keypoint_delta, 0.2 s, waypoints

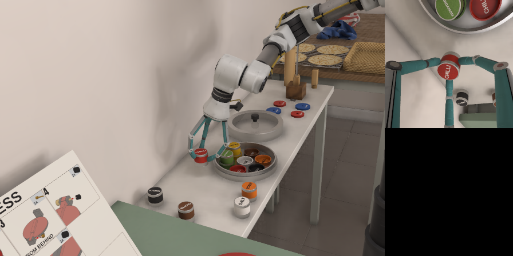R -21 638 1101, -34 94 8, 1 9 -100, 40, tips 0 -25 199, 23 14 199, -23 15 199. Camera 724, -3 44 90, 100 8 0

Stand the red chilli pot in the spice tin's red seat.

R562491504506504486505500514t500512497i484491495m517488495
